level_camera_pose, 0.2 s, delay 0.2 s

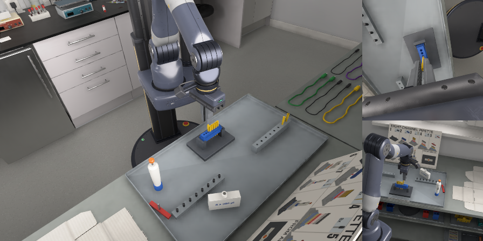R 41 533 581, 0 100 0, -63 -1 78, 7. Base. Camera 669, -5 68 73, 100 8 0
R510633395500600500437499578007 B500500500

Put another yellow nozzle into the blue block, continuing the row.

R510640395500600500437499578007
